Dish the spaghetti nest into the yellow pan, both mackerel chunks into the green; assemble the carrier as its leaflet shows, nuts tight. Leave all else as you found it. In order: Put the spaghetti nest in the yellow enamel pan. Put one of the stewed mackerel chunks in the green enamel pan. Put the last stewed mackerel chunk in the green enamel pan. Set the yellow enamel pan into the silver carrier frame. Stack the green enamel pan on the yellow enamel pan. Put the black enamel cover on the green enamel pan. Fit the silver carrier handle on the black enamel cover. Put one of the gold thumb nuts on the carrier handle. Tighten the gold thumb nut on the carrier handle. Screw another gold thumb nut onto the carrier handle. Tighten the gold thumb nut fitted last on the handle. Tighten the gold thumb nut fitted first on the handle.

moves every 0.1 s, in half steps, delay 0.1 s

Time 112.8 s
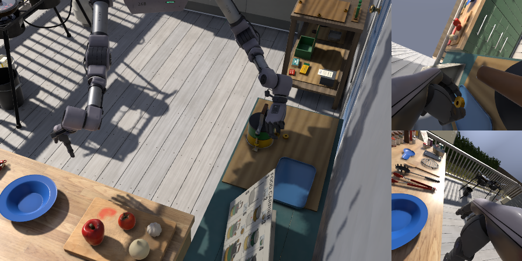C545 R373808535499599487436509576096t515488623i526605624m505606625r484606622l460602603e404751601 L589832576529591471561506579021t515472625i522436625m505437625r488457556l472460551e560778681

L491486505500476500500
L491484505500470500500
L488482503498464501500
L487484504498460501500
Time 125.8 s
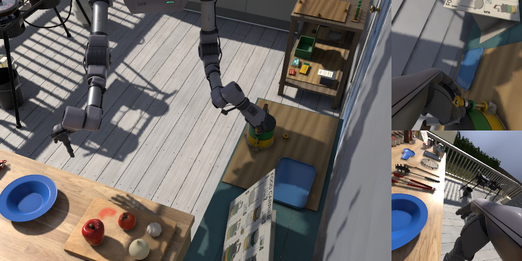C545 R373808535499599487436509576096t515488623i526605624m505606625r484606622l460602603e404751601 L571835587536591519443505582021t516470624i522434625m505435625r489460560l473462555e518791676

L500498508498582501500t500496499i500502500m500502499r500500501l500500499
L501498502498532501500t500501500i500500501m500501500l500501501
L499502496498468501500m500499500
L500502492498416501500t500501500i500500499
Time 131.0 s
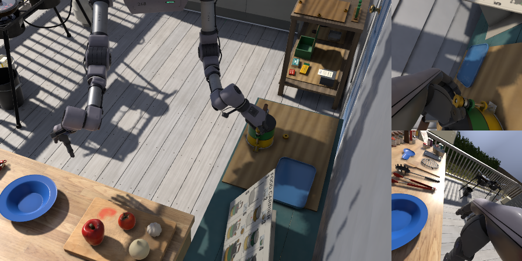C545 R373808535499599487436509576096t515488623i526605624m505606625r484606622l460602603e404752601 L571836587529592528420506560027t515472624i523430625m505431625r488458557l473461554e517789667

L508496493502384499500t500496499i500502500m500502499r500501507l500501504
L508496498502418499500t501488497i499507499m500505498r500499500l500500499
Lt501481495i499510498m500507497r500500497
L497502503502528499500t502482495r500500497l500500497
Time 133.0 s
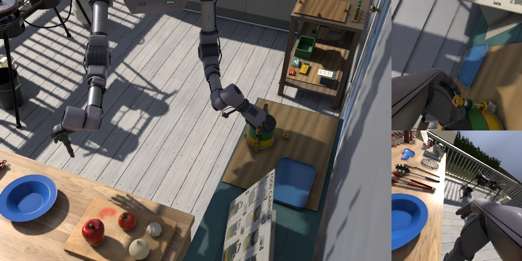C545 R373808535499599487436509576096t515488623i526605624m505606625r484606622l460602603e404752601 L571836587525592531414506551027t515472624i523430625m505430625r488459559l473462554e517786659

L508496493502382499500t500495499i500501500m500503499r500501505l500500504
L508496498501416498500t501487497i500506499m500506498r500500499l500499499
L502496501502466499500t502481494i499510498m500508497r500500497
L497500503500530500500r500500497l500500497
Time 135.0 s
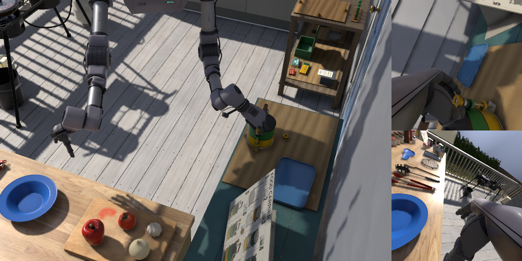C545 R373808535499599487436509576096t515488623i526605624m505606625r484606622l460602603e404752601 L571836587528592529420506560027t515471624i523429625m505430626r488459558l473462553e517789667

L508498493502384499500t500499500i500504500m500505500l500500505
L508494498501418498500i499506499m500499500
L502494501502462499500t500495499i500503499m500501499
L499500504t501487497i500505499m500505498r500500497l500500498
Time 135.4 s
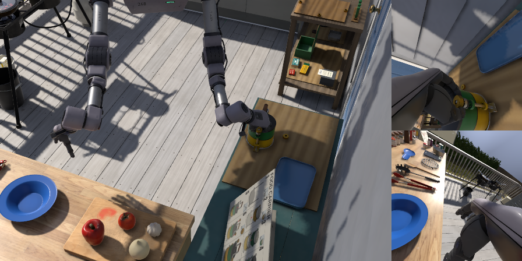C545 R373808534499599487436509576096t515488623i526605624m505606625r484606622l460602603e404752601 L572835586501591541401507487024t515472624i522433625m505433625r489460566l473462560e522775639

Lt502481494i499509498m500509497
L500500500500504500500t501483494r500500497l500500497
L498502501500538500500t501489496i499507498m500505498r500500497
L495502504500582500500t501490497m500504498l500500498
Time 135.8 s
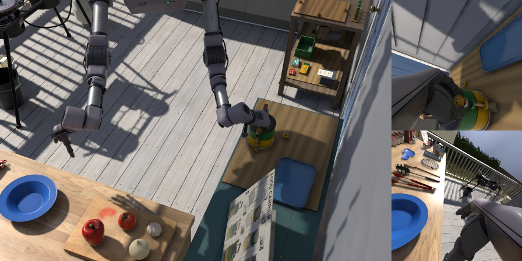C545 R373808535499599487436509576096t515488623i526605624m505606625r484606622l460602603e404751601 L571835586501591541401506488021t515469624i522433625m505435625r489460563l473462557e521777642

L492502507500610500500t501489497r500500497l500500498
L492502509500620500500t501486496i499507498m500505498r500499497l500500498
L495502510500620500500t501484495i499509498m500506498l500500498
L497500511498622501500t501483495m500507498r500499497l500499498
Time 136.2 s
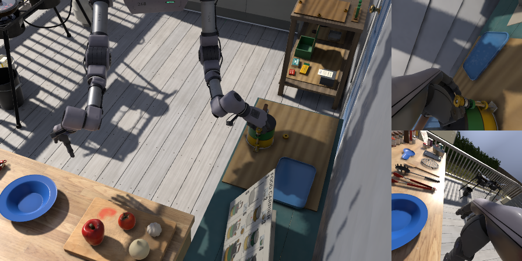C545 R373808535499599487436509576096t515488623i526605624m505606625r484606622l460602603e404751601 L571836587528591530419506559021t515469623i522433625m505434624r488459559l473462555e517789669

L499500513498622501500l500499498
L501500510498616501500t501487496i499509498m500506498
L500500508498580501500t500495499i500504499m500503499r500500501l500501500
L501500504498530501500t500501500i500501500m500500499l500501501
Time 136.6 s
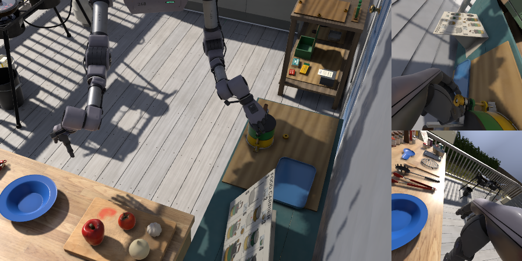C545 R373808535499599487436509576096t515488623i526605624m505606625r484606622l460602603e404751601 L572836588541591503480506598020t516468623i522432625m505434625r488458557l473461552e525791687

L497502497500466500500i500501500
L498502492501416502500t499502500i500500499m500500499
L497502488501388502500m500499500
L501500487500382500500t500502500i500499500m500499500
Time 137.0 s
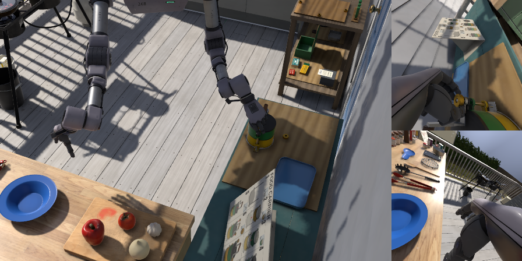C545 R373808535499599487436509576096t515488623i526605624m505606625r484606622l460602603e404752601 L571836588539592511459506591024t515470624i523430625m505432625r488458558l473462553e520791679

L504498486499378498500
L507498488501380498500t500502501m500500501r500502508l500500506
L509496489501382498500t500502501i500503500m500504501
L508496493502384499500i499505500
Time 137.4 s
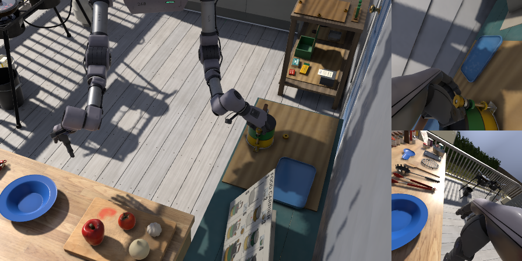C545 R373808535499599487436509576096t515488623i526605624m505606625r484606622l460602603e404752601 L572836587517591537405506529028t515473624i523429625m505431625r489460562l473463557e519782651

L508494498502418499500i499505500
L504494501502462499500t501493499i500502500m500503499
Lt501486496i500504498m500506497r500499498l500500498
Lt501484496i500504498r500500497
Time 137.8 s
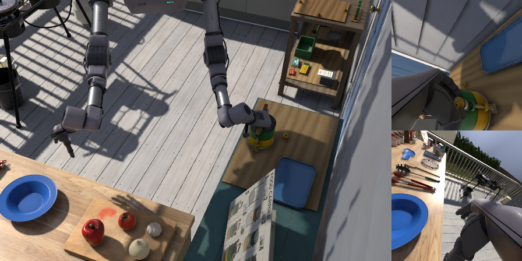C545 R373808535499599487436509576096t515488623i526605624m505606625r484606622l460602603e404752601 L572835586499591541402507483024t515474625i522434626m505435626r489460566l473462559e522774638

L500500500500504500500t500490497m500504498r500500497l500500497
L498502499500538500500t501488497i500506499m500506498r500500497
L494502500500584500500t501485496i499507499m500508498r500500497l500500498
L491502505500612500500t502483495m500508497r500500497l500500498
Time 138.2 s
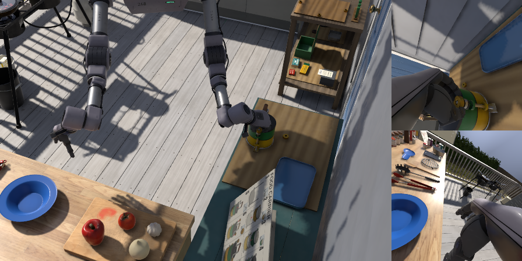C545 R373808534499599487436509576096t515488623i526605624m505606625r484606622l460602603e404751601 L572836586503591541401506492021t515471624i522435624m505435625r489460562l473462556e521776641

L492502509500622500500r500499497l500500498
L493502510500624500500t501486496i500505498m500506497r500499497l500499498
L495502510498622501500t500489497i500504499m500505498l500499498
L497502511498622501500t500490498r500499498l500499498
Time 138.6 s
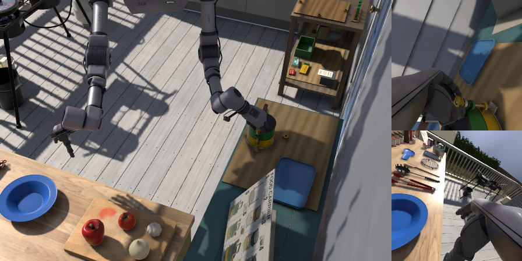C545 R373808535499599487436509576096t515488623i526605624m505606625r484606622l460602603e404751601 L571836587534591524433506574021t516470624i522434625m505435625r488459558l473462554e518791675

L499500511498620501500t500492498i500504499
L500500508498582499500t500496499i500502499m500502499r500499500
L499500504498532501500t500500499i500500499m500500499r500501501l500500501
L499502496499466502500t500501500i500501500m500499500
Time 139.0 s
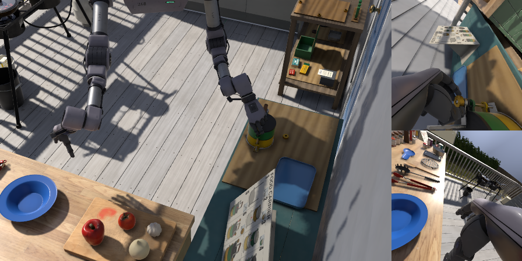C545 R373808535499599487436509576096t515488623i526605624m505606625r484606622l460602603e404751601 L572835587542591498492506599021t516470624i522433625m505435625r488458557l473461552e527791689

L500502492501416502500t500501500i500501500
L499502488500388500500t500501500i500500501m500499500
L501500487499380498500t500502500i500498500m500498500
L505498490499378498500t500503500
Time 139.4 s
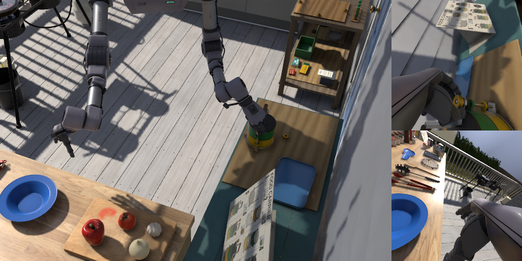C545 R373808535499599487436509576096t515488623i526605624m505606625r484606622l460602603e404752601 L571836587535592519440506580025t515472624i522432625m505433625r488459558l473461553e517790672

L508498491502382499500t500501501i500502500m500501500r500501507l500501506
L510496491502380499500i500501500m500501500r500501509
L508496493502384499500t500491498i500504499m500504498r500500506l500501504
L506494498501418498500t500498500i500502500m500502500r500500503l500500502
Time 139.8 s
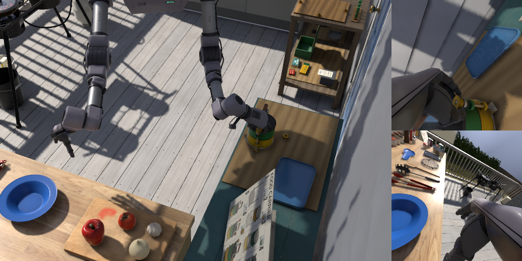C545 R373808535499599487436509576096t515488623i526605624m505606625r484606622l460602603e404752601 L572836586513592538402506519027t515474625i522432625m505433625r489460563l473462558e519782651

Lt500496499
L499502502502528501500t501490498i500504500m500505499r500500498l500500499
L494504502501582502500t502482495i499508498m500508497r500500497l500500497
L490504507500614500500t502481494r500500497
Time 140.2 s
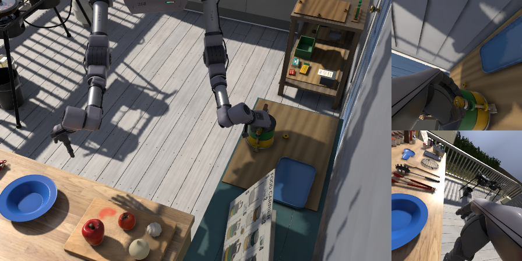C545 R373808534499599487436509576096t515488623i526605624m505606625r484606622l460602603e404751601 L572836586506591541400506500022t515471624i522435625m505434625r489460565l473462559e520780646

L491500511499620498500t501483495m500509497r500500497l500500498
L493500512500622500500t500486496m500508497r500500497l500500498
L498502513500620500500t500488497r500500497l500500498
L499502513499620498500t499489497r500500497l500500498
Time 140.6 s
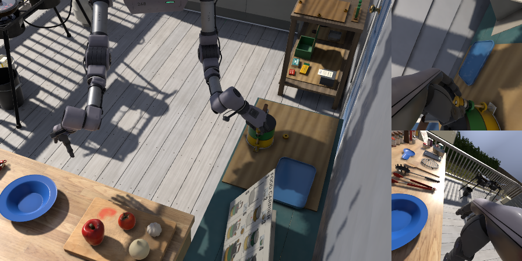C545 R373808535499599487436509576096t515488623i526605624m505606625r484606622l460602603e404751601 L571836586531591526426506567020t516469624i522435625m505434625r489460561l473462556e517789669

L502500514498618499500t499491498i500505499m500507498l500500498
L503500510498582501500t500496499i500502499m500503499r500499500l500499500
L503500503498530501500t501500500i500499500m500499500r500500502l500500501
L501502496501466502500t500501500
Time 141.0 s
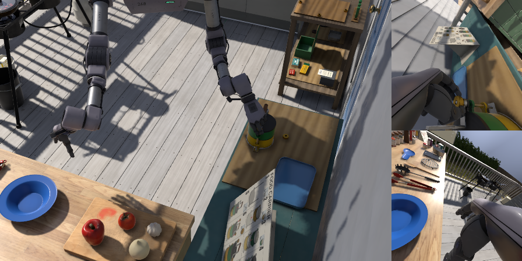C545 R373808535499599487436509576096t515488623i526605624m505606625r484606622l460602603e404751601 L571836587541591497494506600021t517470624i522434625m505433626r489460559l473462554e527791690

L502502493501416502500t499501500
L501502489500390500500t499501500i500500499m500500499
L503500489499382498500t500503500i500499500m500498500
L505498490499380498500t500503500i500498500m500497500
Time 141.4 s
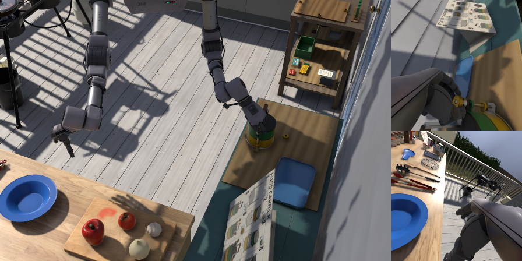C545 R373808535499599487436509576096t515488623i526605624m505606625r484606622l460602603e404752601 L571836587537592516449506586025t516472624i522432625m505432625r489460561l473462555e519791678

L507498490501380498500t499500500m500501500r500500506l500500505
L508498491502378499500t499497500m500505500
L508496493502380499500t500494499i500503499m500504499r500500503l500500503
L508494498502418499500t500501500i500501500m500501500r500500501l500500501
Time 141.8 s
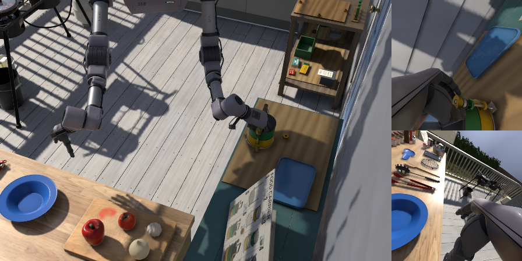C545 R373808535499599487436509576096t515488623i526605624m505606625r484606622l460602603e404752601 L572836586510592539401507509025t515472624i523430625m505433626r489460566l473462559e520778643

L504496501502464499500t500501500i500503500
L497502503501530502500i500503501
L491504505501584502500t500497499i500501500m500502499
L488504510500614500500t501489497i500503499m500506498r500499498l500500498
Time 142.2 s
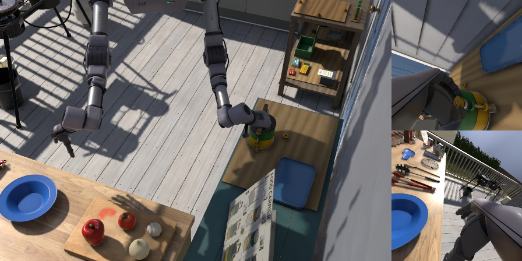C545 R373808534499599487436509576096t515488623i526605624m505606625r484606622l460602603e404751601 L572835585502591540401507491025t515473624i522433625m505433625r489460566l473462559e522776640

L490502509499620498500t501481495i499507498m500510497r500500497
L492500509499622498500t501482495i499510497m500510497r500500497l500500497
L495500510500622500500r500500497
L497500511500622500500t501484495r500500497l500500498
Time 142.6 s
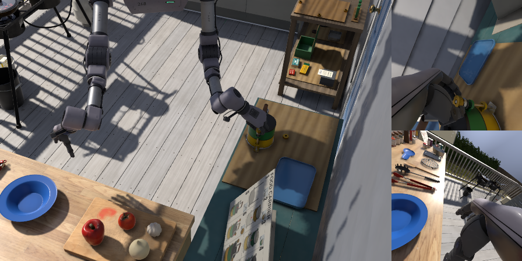C545 R373808535499599487436509576096t515488623i526605624m505606625r484606622l460602603e404751601 L571836587534591523433506574020t515469624i522434625m505434625r489460563l473462557e518791675

L499498511498620501500t501487496i499508498m500508497l500500498
L498498507498582501500t500495499i500503499m500503499r500500501l500500499
L499498502498534501500t500500499i500499500m500499500l500500501
L499500496498468501500t500501500
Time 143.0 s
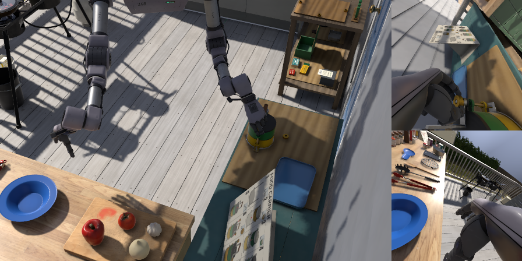C545 R373808535499599487436509576096t515488623i526605624m505606625r484606622l460602603e404751601 L571836587541591498491506599021t516469624i522433625m505434626r489460561l473462555e527791689

L500500492498416501500i500499500m500499500
L499500488500390500500t500501500
L502500487500382500500t500502500i500498500m500498500
L505498490500380500500
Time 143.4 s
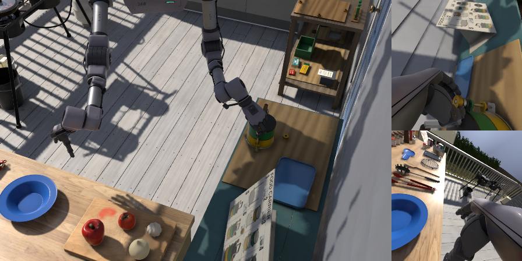C545 R373808535499599487436509576096t515488623i526605624m505606625r484606622l460602603e404752601 L571836587537591516449506586025t515471624i522432625m505431626r489460562l473462556e519791678

L508498491501380498500t500502501i500501500m500502500r500500504l500500503
L508496491501382498500t500498501i500505500m500505500
L508496493502386499500
L508496498502418499500t500498500i500501500m500502499
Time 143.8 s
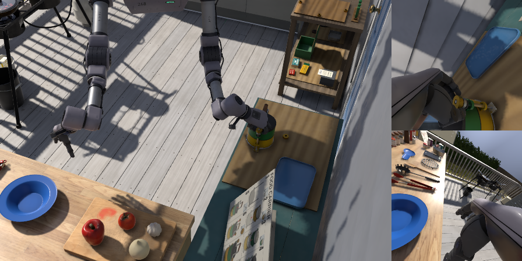C545 R373808535499599487436509576096t515488623i526605624m505606625r484606622l460602603e404752601 L572836586510592539401507510025t515472625i522433625m505433626r489460566l473462559e520778644

L504496501502460499500t501492498i500503499m500505498r500500498l500500499
Lt501485495i500505498m500508496r500500497l500500497
Lt501487496m500507497
L500500500502504501500t501487496i499507498m500508497r500500497l500500498
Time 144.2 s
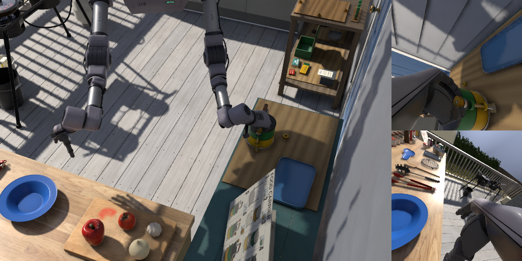C545 R373808535499599487436509576096t515488623i526605624m505606625r484606622l460602603e404752601 L572836586499591540402507482021t515471624i522434625m505434625r489460565l473462558e522774637

L498500501501538502500t501485496i499508498r500500497l500500498
L494500502500584500500t501484495m500509497l500500498
L490502507500612500500r500500497l500500498
L490500509500620500500t501485496i500506499m500508498l500499498
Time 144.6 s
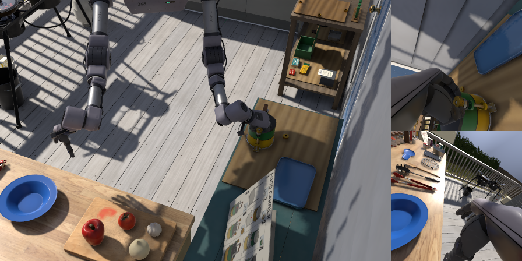C545 R373808535499599487436509576096t515488623i526605624m505606625r484606622l460602603e404751601 L572836586514591539402506520020t515470624i522435625m505435625r489460561l473462555e518784654

L493500510500620500500t501487497m500507498r500499497l500499498
L495502512498622499500t501488497l500499498
L499502513498620501500t500491498i500505499m500506498r500499498l500499498
L501500512498620501500t499493498i500504499m500505498r500499498
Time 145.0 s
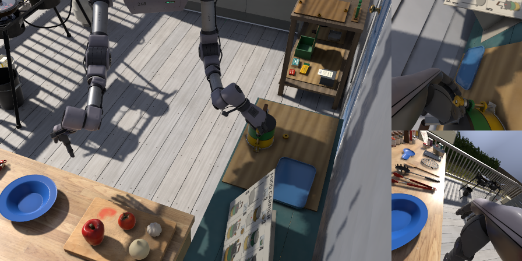C545 R373808535499599487436509576096t515488623i526605624m505606625r484606622l460602603e404751601 L571836587538591516449506586020t516470624i522434625m505434626r488459558l473461552e521791681

L500500508498586501500t499495498i500503499l500499499
L501500504498540501500m500504498r500499500
Lt499496499i500505499l500500501
Lt499493499i500506499m500506498
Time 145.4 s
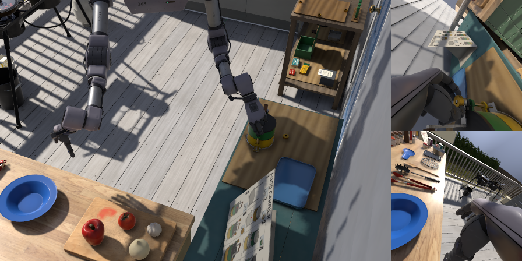C545 R373808535499599487436509576096t515488623i526605624m505606625r484606622l460602603e404751601 L572836587541591496496507600021t516470624i522433625m505434626r488458556l472460551e528791690

Lt500487497i499508498m500508497
Ll500499499
Lt500493498i500504499m500505498l500500499
Lt500499500i500501500m500501500l500501500
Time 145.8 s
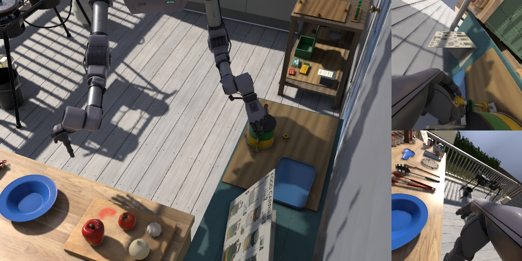C545 R373808535499599487436509576096t515488623i526605624m505606625r484606622l460602603e404751601 L571836587541591496496507600023t515471624i522433625m505434626r488457557l473461552e529791690

Lt500501500i500499500m500499500l500501501
Lt500501500i500499500m500499500
Lt500501500i500499500m500499500
Lt500501500i500499500m500499500
Lt500505500i500496500m500496500
Lt500508500i501494500m500494499r500501504l500501503
Lt500508500r500501505l500501505
Lt500504500i500498500r500501505
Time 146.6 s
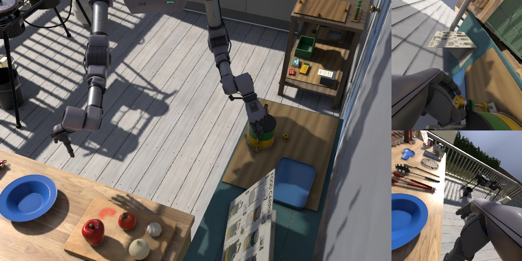C545 R373808535499599487436509576096t515488623i526605624m505606625r484606622l460602603e404751601 L572836587541591496496507600032t515476624i523429625m505429626r488458558l473461553e529791690

Lt500501500r500501505l500501504
Lr500501504
L500492500m500501500r500501503
L501474498l500500501
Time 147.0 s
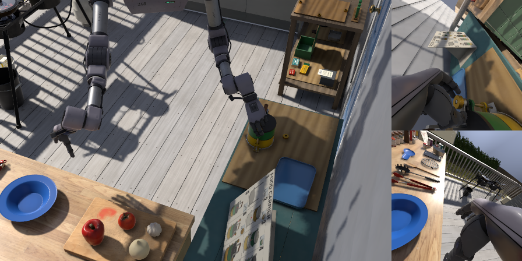C545 R373808535499599487436509576096t515488623i526605624m505606625r484606622l460602603e404751601 L572836587541591496496507600038t515480624i523427625m505426625r489459564l473463558e529791690

L509458487499498504500t500501500i500499500m500499500
L527450465499492513500
L550454450498488521500
L568472453498484528500
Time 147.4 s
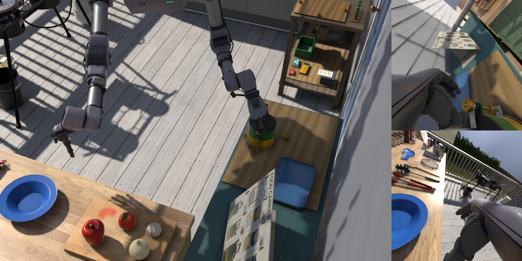C545 R373808535499599487436509576096t515488623i526605624m505606625r484606622l460602603e404751601 L574829584537593496493507600039t515480624i523426625m505426625r489460566l473463559e533790687

L577502480496484530500
L581536514498484528500
L577560542497486526500
L574572554498488523500
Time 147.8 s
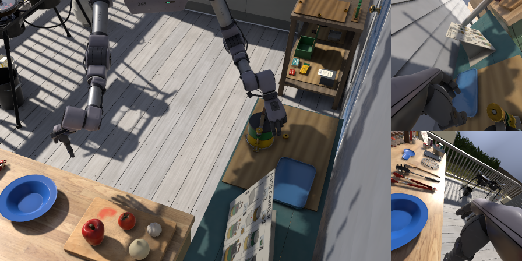C545 R373808535499599487436509576096t515488623i526605624m505606625r484606622l460602603e404751601 L590830581516599497480506598040t515480624i523426625m505426625r489460566l473463559e552782683

L572572554498488521500
L572572554497488520500
L572574556497488520500
L572572554497488520500
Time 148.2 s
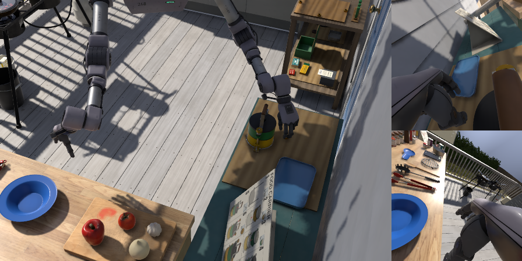C545 R373808535499599487436509576096t515488623i526605624m505606625r484606622l460602603e404751601 L602843591503600497472504596040t515480624i523426625m505426625r489460566l473463559e559779687

L557564554497488520500
L524550560497490520500
L493536554499492517500
L484530538499494511500
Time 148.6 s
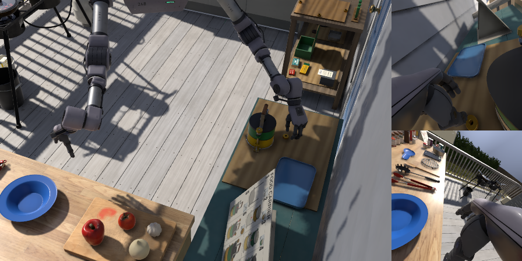C545 R373808535499599487436509576096t515488623i526605624m505606625r484606622l460602603e404751601 L613856602489599494464501593040t515480624i523426625m505426625r489460566l473463559e565775686

L488522516
L493512504
L498504501501500502500
hold
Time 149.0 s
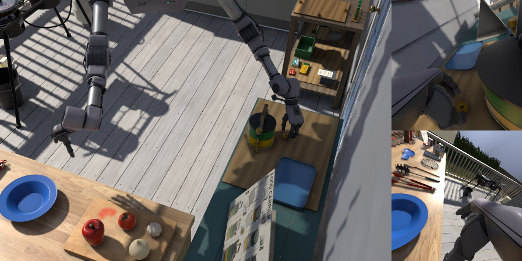C545 R373808535499599487436509576096t515488623i526605624m505606625r484606622l460602603e404751601 L610861607484599493461500592040t515480624i523426625m505426625r489460566l473463559e564775689

L500500500500500500500
L498500501
hold
hold
